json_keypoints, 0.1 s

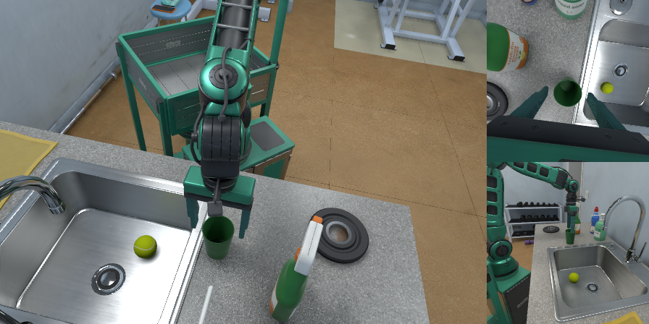R 641 -328 1023, 0 0 -100, -70 -71 0, 98. Camera 957 -525 1658, -53 41 -74, 55 83 8
{"arm": {"points": [640.3, -327.6, 1143.0, 682.2, -285.8, 1023.0, 599.1, -370.0, 1023.0]}}

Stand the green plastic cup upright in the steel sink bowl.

{"arm": {"points": [640.1, -327.8, 1121.9, 682.1, -285.9, 1002.0, 599.0, -370.0, 1001.8]}}
